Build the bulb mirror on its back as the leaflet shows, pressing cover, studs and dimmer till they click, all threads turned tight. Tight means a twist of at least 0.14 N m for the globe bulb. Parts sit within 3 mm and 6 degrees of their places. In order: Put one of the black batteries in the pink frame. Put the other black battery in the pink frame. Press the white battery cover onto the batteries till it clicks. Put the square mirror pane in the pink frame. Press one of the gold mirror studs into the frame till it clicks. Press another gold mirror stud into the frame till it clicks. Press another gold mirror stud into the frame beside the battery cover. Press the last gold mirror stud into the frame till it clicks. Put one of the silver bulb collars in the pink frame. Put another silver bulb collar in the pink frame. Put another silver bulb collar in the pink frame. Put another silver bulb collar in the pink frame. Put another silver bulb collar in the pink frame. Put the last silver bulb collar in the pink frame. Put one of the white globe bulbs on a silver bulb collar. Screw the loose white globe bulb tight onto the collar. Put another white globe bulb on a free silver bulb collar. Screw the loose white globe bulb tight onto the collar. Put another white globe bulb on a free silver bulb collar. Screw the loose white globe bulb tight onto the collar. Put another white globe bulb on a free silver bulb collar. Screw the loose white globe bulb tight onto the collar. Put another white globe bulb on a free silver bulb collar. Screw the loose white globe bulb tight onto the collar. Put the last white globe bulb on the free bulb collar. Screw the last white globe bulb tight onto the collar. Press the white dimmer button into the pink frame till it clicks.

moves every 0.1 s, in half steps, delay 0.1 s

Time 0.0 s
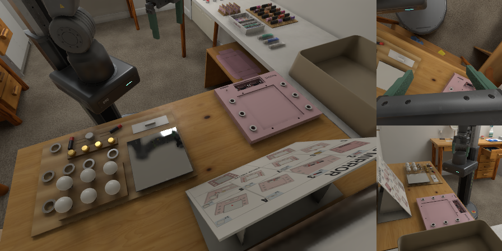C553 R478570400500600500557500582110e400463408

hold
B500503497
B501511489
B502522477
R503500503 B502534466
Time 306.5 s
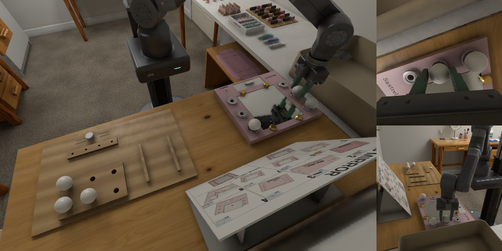C553 R600625382499600500524500403044e539508420

R497498501500386500500
R497498501500386500500
R499498502500386500500
R500498500501386498500
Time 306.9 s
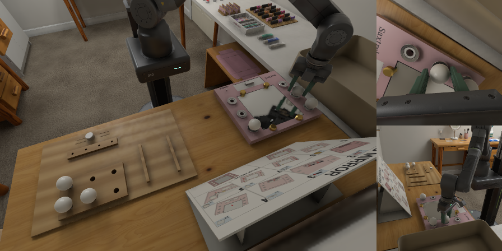C553 R600625382499600500590500456044e539508420

R498498499501410498494
R497498501500458500500
R497496501
R497498501500500500494
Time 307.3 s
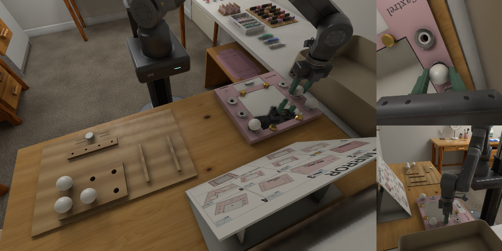C553 R601625382500600500600500507039e539508420

hold
R497498501500500500494
R497498501500526500500
R497498501500572500500
R497498501500604500500
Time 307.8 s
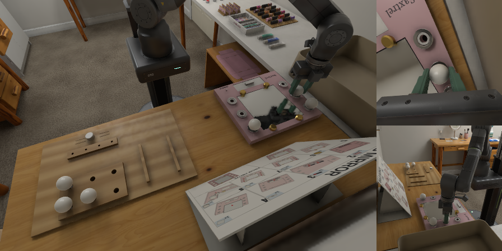C553 R601625382500600500600500499038e539508420

R497498501500614500500
R497496501500614500500
R497496501500614500500
R497496501500614500500
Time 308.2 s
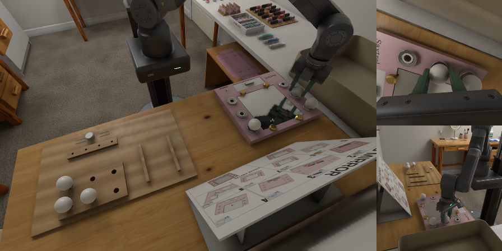C553 R601625382500600500567500425038e539508420

R497496501500616500500
R497496501500590500500
R496496501500546500504
hold
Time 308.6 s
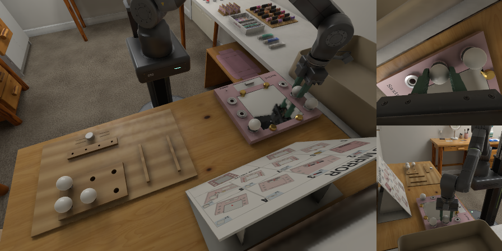C553 R601625382500600500496500400039e539508420

R497498501500506500504
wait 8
R497500501
hold
hold
R497500501500504500510
hold
hold
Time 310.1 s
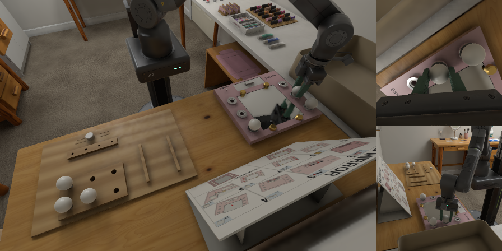C553 R601625382500600500490500400038e539509420

hold
hold
hold
R497488501
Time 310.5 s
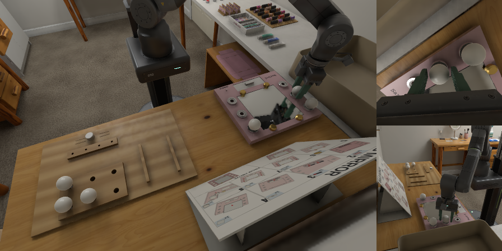C553 R601626382499600500489500401048e539509420

R497472501
R497450501
R496428501
R480418491500492500500
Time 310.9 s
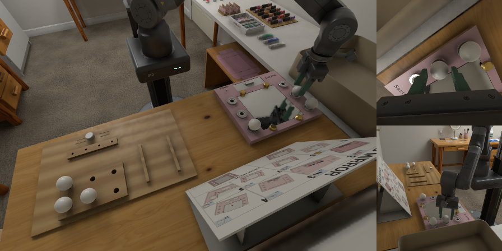C553 R600620382499600500489500401048e537506421

R452418473500478500500
R424438457500466500500
R402470447500456500500
R393492442500452500500
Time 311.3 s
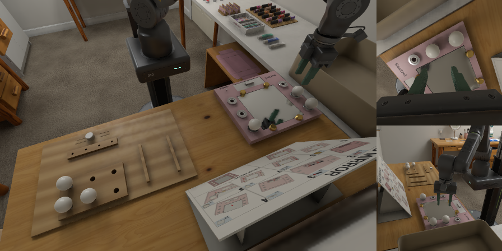C553 R591604377500600500504500400048e526494420

R394498440500450500500
R393498442500450500500
R391498441499450502500
R389498441499450502500
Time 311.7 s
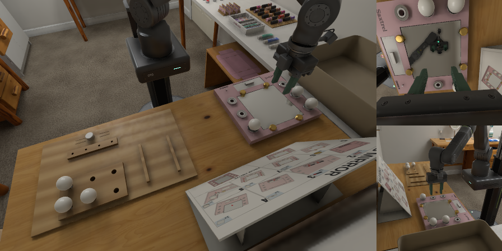C553 R568603364500600500540500409048e514487414

R392498439500450500500
R391498441500450500500
R391498441500450500500
R391498441497450501500
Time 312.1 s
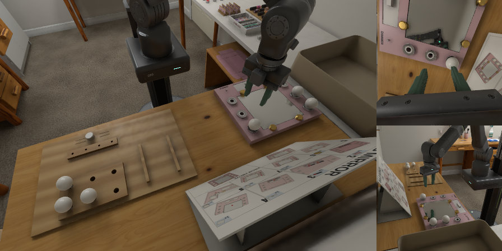C553 R544603350500600500572500430048e503483407

R394500440497450501500
R393498442499450502500
R392498439500450500500
R392498439500450500500
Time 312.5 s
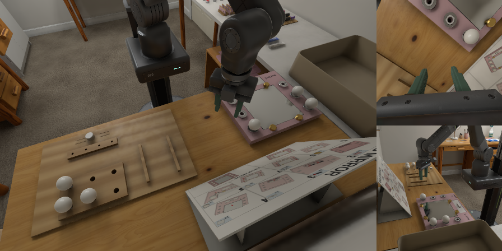C553 R520603337500600500593500462048e493482400

R394498440499450502500
R393498442499450502500
R393500442499450502500
R394500440499450502500
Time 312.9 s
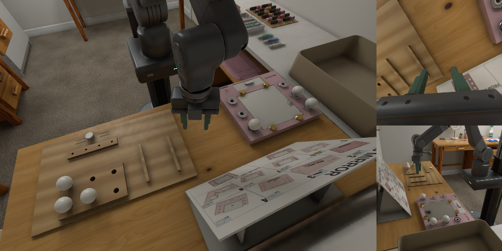C553 R496603324500600500600500499048e482483392

R394500440500450500500
R393498442498450499500
R393498442497450501500
R393498442499450502500
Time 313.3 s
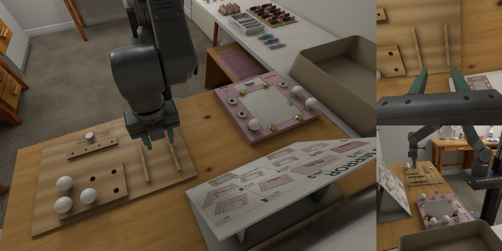C553 R472603310501600500593499537048e471487383

R395500442499450502500
R395498442499450502500
R395498442500450500500
R398504441500452500500
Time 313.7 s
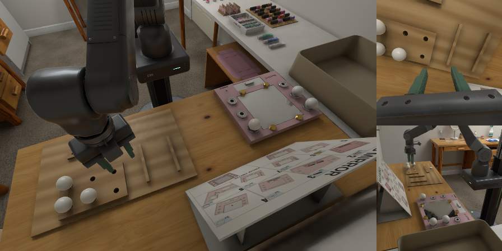C553 R449603297500600500573500569048e460493374

R401514444497454501500
R421532458497462501500
R453552475499478502500
R481556489499490502500
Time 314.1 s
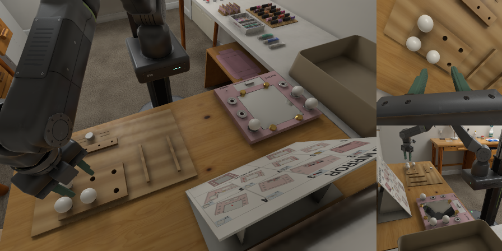C553 R427607285501600500546499589048e449504364

R494542498
R499522502
R501508503
hold
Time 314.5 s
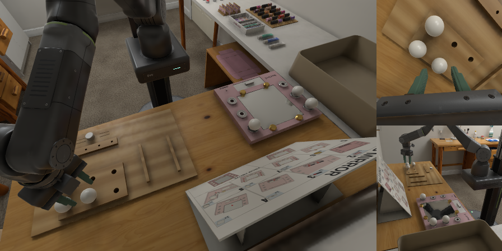C553 R424616284500600500542500591048e448510360

hold
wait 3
R505498504
hold
hold
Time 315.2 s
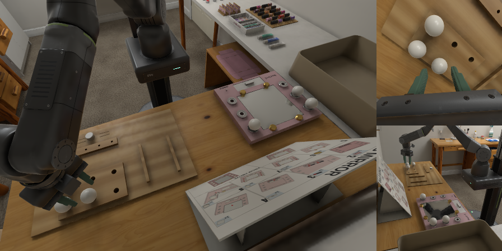C553 R425617284500600500542500591048e448510360

hold
R501508503
R501518503
R500530500
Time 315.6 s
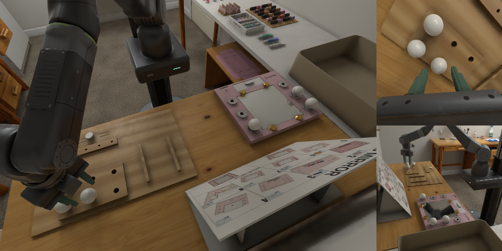C553 R425618284500600500542500591048e448510360

R500534500
R499532502
R501524503
R501514503
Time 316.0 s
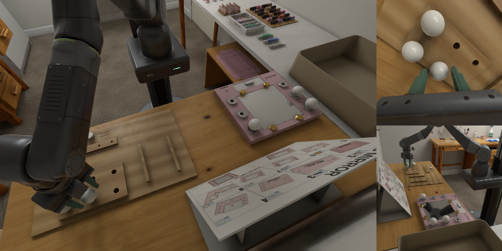C553 R425625284500600500542500591048e448514357

R501506503
hold
R499498502500500500494
hold
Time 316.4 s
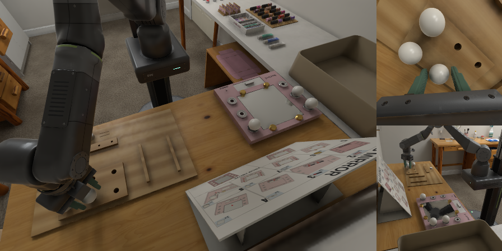C553 R425627284500600500542500591048e448515357

R501498503
hold
R501498503500500500494
hold
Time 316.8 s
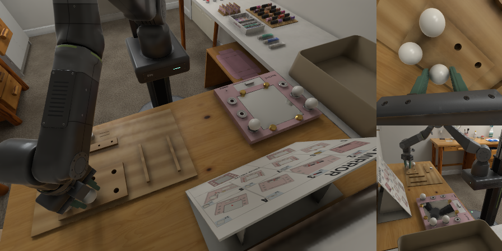C553 R425627284500600500542500591042e448515356

R501498503500500500494
hold
R501498503498500499494
hold
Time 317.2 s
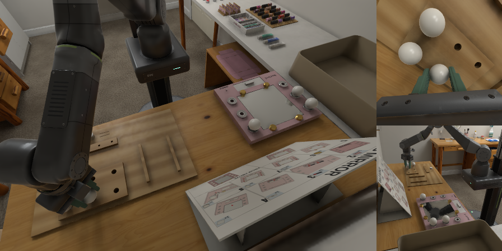C553 R425627284500600500542500591038e448516356

hold
hold
R502480501
R501460503500498500500
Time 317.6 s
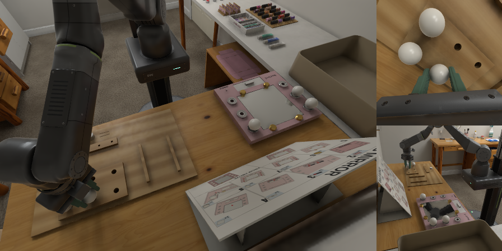C553 R425627284500600500542500591038e447515357

R504440506500496500500
R515430512500492500500
R550444532500470500500
R583470554500446500500
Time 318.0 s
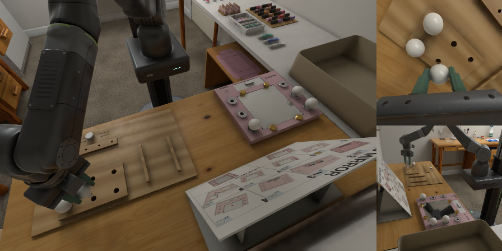C553 R426616284500600500539500592038e448509361

R600484566502436501500
R601488569502434501500
R602492567500432500500
R600494566500432500500
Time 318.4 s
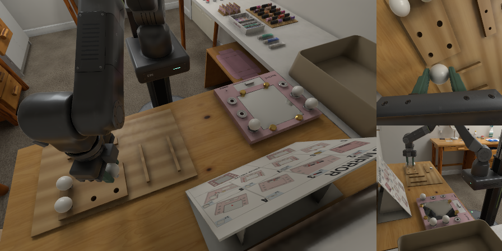C553 R446611297500600500494500600038e459497370

R600496566501432498500
R598496566501432498500
R598498566500432500500
R598498566500432500500
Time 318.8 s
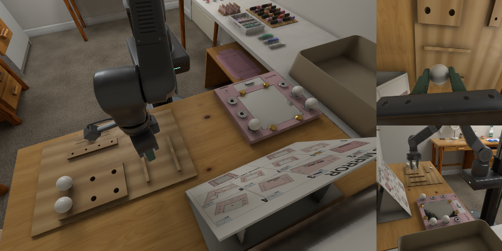C553 R468611311500600500444500583038e470489380

R596498565501432498500
R596498565501432498500
R597498563500432500500
R597500563500432500500
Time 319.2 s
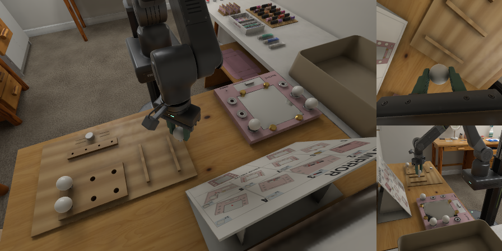C553 R490610325500600500410500544038e481485389

R596498565501432498500
R596498565501432498500
R596498565500432500500
R597500563500432500500
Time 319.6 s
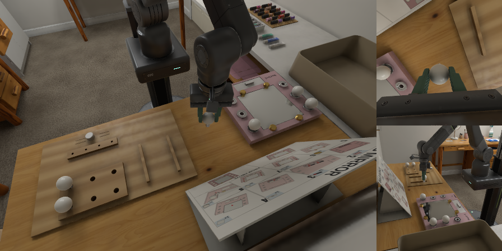C553 R512610339500600500400500492038e491483398

R593502562503436499500
R589504561503442499500
R575514551501458498500
R558524539501476498500
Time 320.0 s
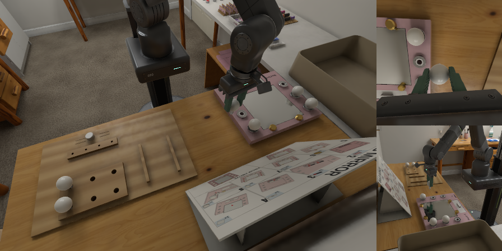C553 R533611353499600500416500446038e502483405

R540526526501490498500
R522520516
R507508509
R501500504
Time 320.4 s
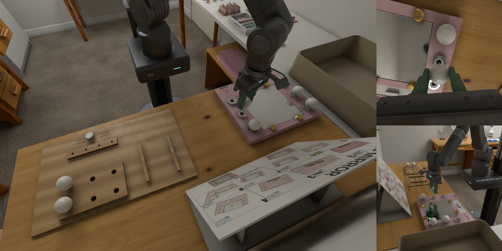C553 R543617359500600500423500436038e509487407

R497498501
hold
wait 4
R496498501
hold
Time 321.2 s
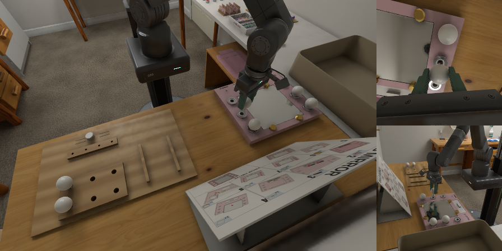C553 R544617359500600500423500437038e509487407

R496498501
hold
hold
R498512499
R498524499
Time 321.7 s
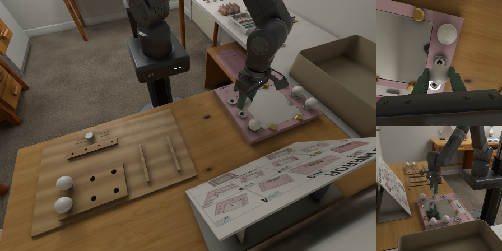C553 R543617359500600500423500437038e509487407

R498524499
R497516501
R497512501
R497512501500506500500
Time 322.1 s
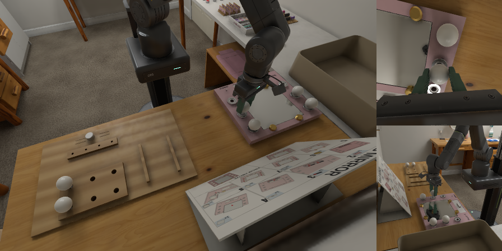C553 R543622359500600500423500437038e511489405

R497508501500546500500
R499502502500588500500
R497500501500606500500
R497500501500608500500
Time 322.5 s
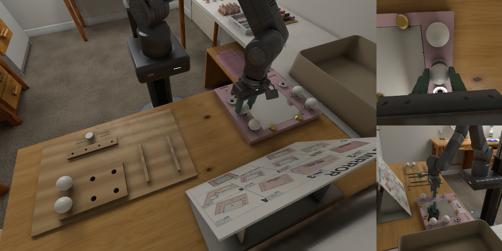C553 R543623359500600500406500467038e512490404

R497500501500610500500
R497500501500610500500
R497500501500610500500
R497500501500610500500
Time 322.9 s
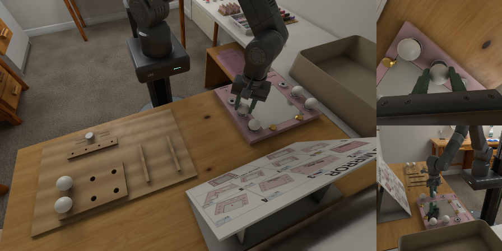C553 R543624358500600500412500547038e512490404

R497500501500608500500
R497500501500608500500
R497500501500610500500
R497500501500610500500
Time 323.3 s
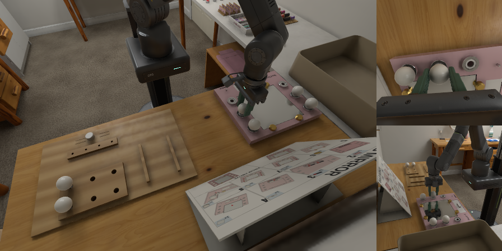C553 R543624358500600500476500597038e512490404

R497500503500610500500
R497500503500610500500
R497500501500610500500
R497500501500610500500
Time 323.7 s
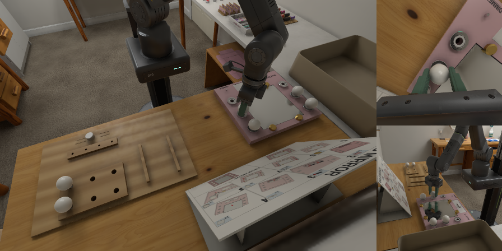C553 R543624358500600500556500583038e512490404

R497500501500608500500
R497500503500608500500
R497500503500610500500
R497500503500610500500
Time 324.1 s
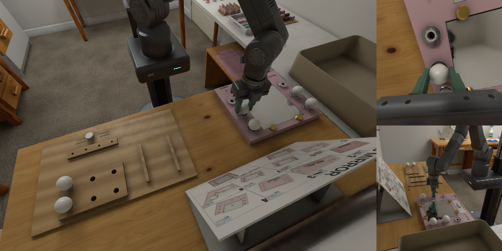C553 R543624358500600500599500514038e512490404

R497500501500610500500
R497500501500610500500
R497500501500610500500
R497500501500608500500
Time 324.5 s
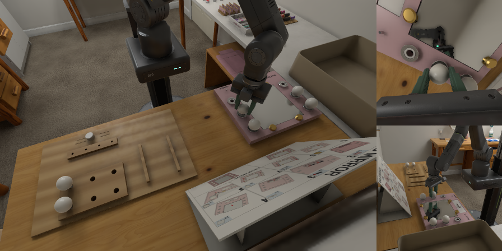C553 R543624358500600500577500436038e512491404

R497500501500608500500
R497500501500610500500
R497500501500610500500
R497500501500602500500
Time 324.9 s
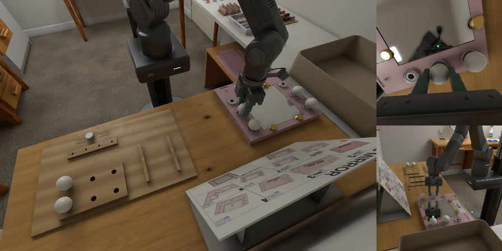C553 R543624358500600500504500400038e512491404

R497500501500564500500
hold
hold
R497500501500500500500
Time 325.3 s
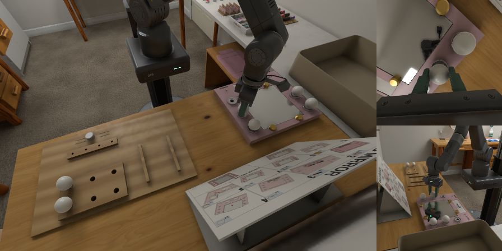C553 R543624358500600500456500410038e512491404

R497500501500500500510
R497500501500500500506
hold
hold
R499498502500490500500
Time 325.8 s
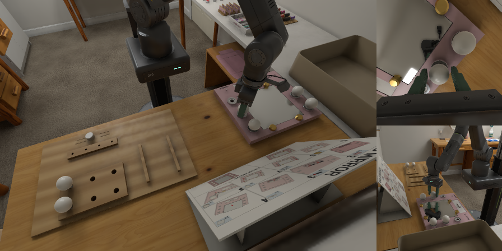C553 R543624359500600500456500410047e512491404

R499498502500450500500
R497498501498406499500
R497498501498386499500
R499498502500382500500
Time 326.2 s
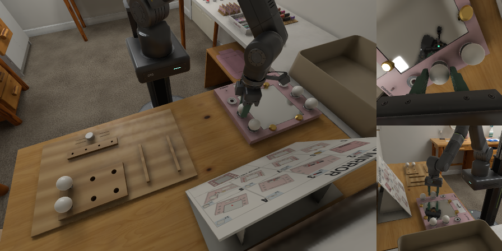C553 R543624359500600500503500400044e512491404

R500498500500382500500
R498498499500382500500
R497498501500382500500
R497498501500382500500
